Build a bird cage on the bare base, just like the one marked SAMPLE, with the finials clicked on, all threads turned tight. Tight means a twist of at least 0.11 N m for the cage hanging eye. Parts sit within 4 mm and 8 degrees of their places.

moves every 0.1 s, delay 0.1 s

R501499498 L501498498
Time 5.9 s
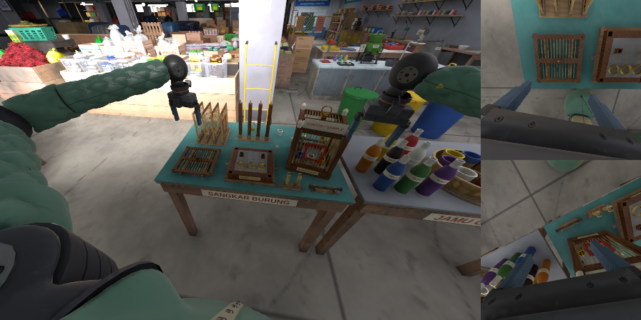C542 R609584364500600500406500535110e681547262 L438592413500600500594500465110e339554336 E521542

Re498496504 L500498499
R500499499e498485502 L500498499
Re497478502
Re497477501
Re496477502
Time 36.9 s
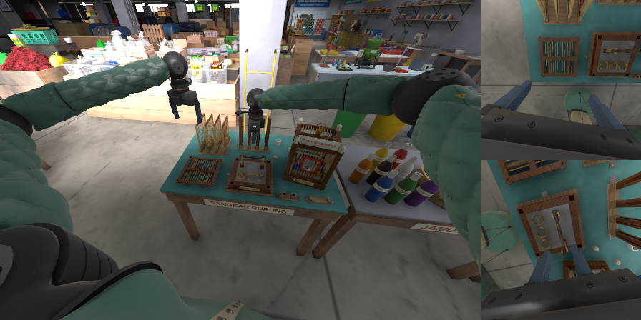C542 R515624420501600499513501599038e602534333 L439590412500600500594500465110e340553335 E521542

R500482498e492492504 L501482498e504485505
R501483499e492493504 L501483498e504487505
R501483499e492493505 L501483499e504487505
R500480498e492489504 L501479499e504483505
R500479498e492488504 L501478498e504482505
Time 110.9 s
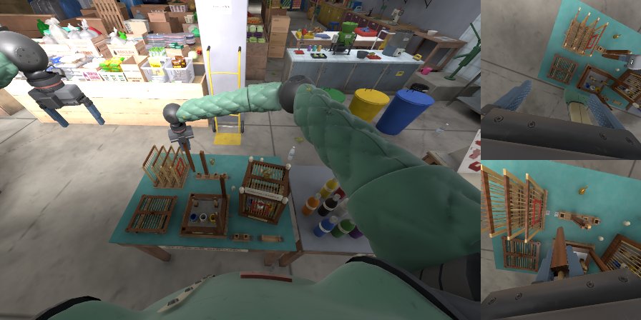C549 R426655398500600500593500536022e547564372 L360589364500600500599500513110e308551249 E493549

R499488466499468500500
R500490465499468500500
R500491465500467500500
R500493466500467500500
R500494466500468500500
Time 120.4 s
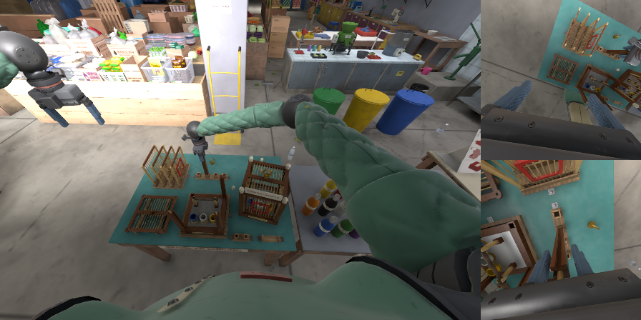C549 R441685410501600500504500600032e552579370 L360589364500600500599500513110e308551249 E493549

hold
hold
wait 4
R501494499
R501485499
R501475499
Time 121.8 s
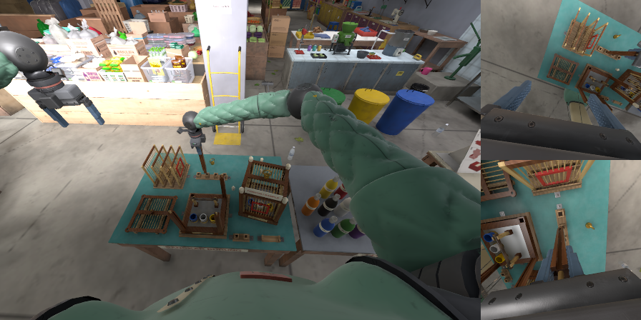C549 R440670407500600500492500600022e555570371 L360589364500600500599500513110e308551249 E493549

R490493473500471500500
R490496471500470500500
R490497470499470500500
R491497471499470500500
R491498471500470500500e484501499
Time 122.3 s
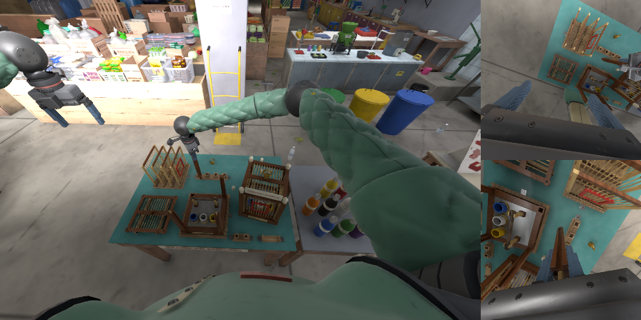C549 R434667392500600500441500581022e553568372 L360589364500600500599500513110e308551249 E493549

R491499471500471500500e482500499
R490500472500471500500
R490500472500470501500
R490502472500470500500
R491504472500472500500
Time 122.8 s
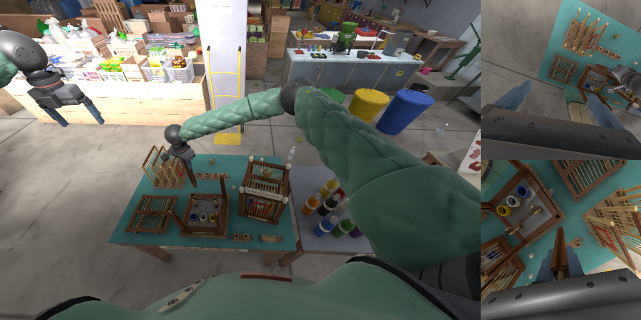C549 R429668378500600500407500537022e548566372 L360589364500600500599500513110e308551249 E493549

R492506475500476500500
R495508483500483500500
R497507490500490500500
R500503495500496500500
R501500498
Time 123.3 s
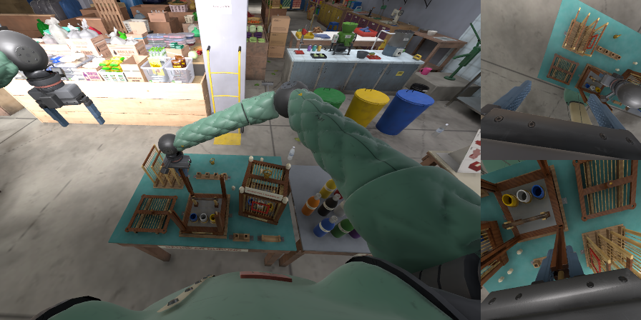C549 R425672368500600500400500504022e543568371 L360589364500600500599500513110e308551250 E493549

hold
hold
R502499499500500501500
R501501498500499501500
R501503498
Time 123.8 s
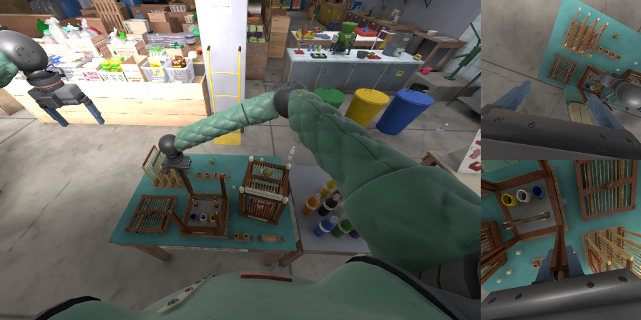C549 R425672368500600500400500504022e543568371 L360589364500600500599500513110e308551250 E493549

R501504498
R501504499
R501504499
R502504499
R502504499
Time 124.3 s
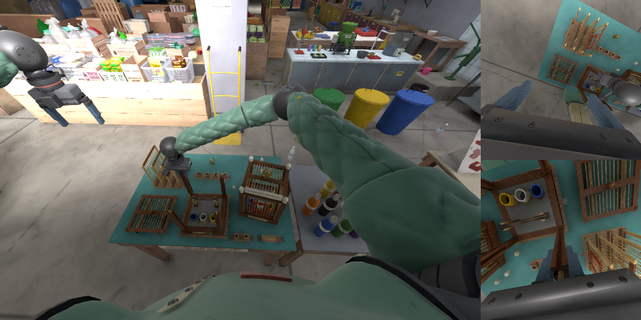C549 R425676368500600500400500503022e543570370 L360589364500600500599500513110e308551250 E493549

R501504498
R501504498
R501504499
R501504499
R501504499
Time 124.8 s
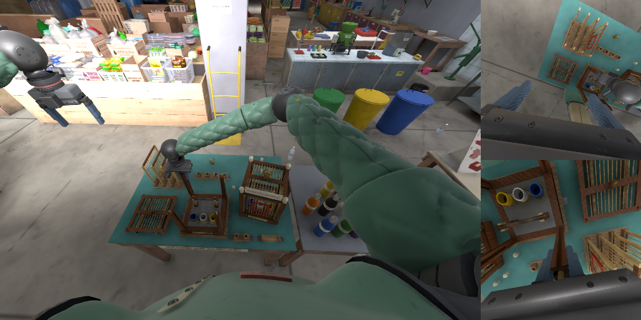C549 R425678368500600500400500503022e542572370 L360589364500600500599500513110e308551250 E493549

R501504499
R502503499
R502503499
R501504499
R501504499
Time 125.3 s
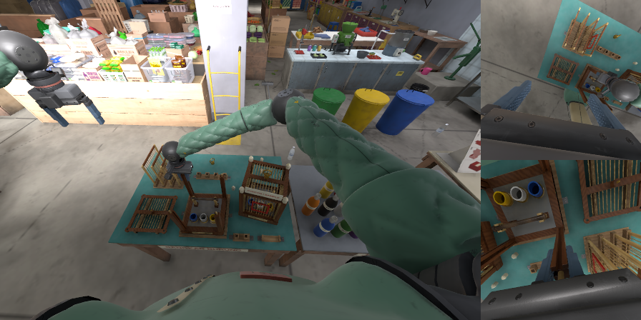C549 R425682368500600500400500503022e542574370 L360589364500600500599500513110e308551250 E493549

R501504499
R501504499
R501502498
hold
hold
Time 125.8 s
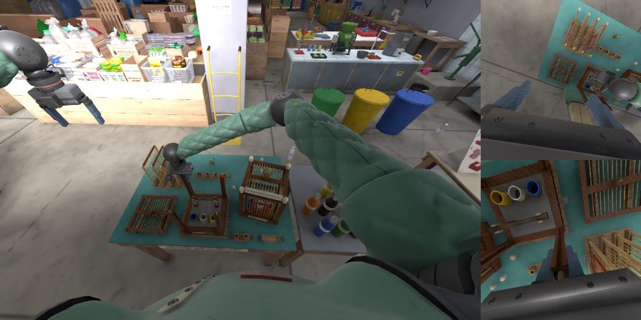C549 R425684368500600500400500503022e541576370 L360589364500600500599500513110e308551250 E493549

hold
R502500499500500501518
hold
hold
hold
R501499499
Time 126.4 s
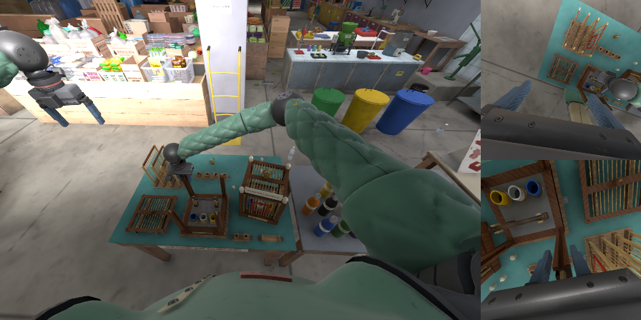C549 R425684368499600500400499503036e542576370 L360589364500600500599500513110e308551250 E493549

hold
hold
hold
R501492499
R501481499
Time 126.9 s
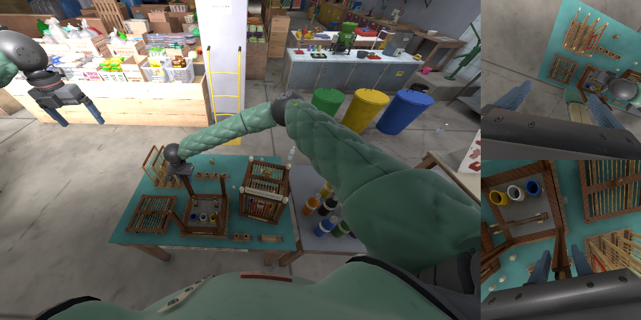C549 R425685368499600500400499503040e542576369 L360589364500600500599500513110e308551250 E493549

R501466499
R501452499
R499450502e498474503
R495460509
R488477522
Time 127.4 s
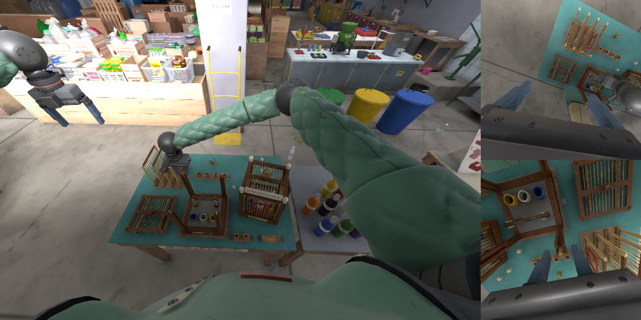C549 R425666369499600501400499503040e544565371 L360589364500600500599500513110e308551249 E493549

R479493538
R472504548499500499500
R470512552
R471518551
R473520551
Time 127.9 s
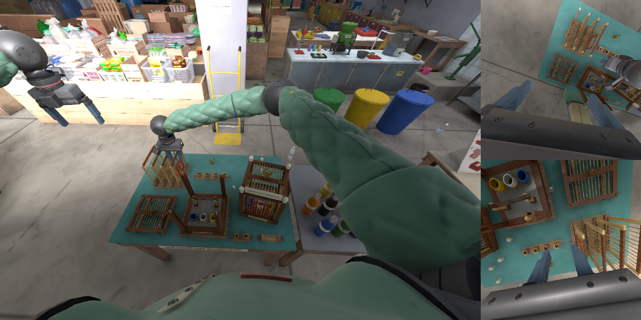C549 R412663389500600499400500503040e532567369 L360589364500600500599500513110e308551250 E493549

R476522545
R481523535
R488527522
R497530508
R501530501
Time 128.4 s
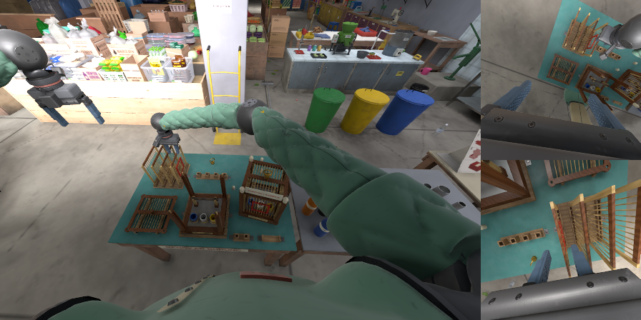C549 R400676411500600498400500503040e511580360 L360589364500600500599500513110e309551249 E493549

R502526499
R502518498
R502507498
hold
hold
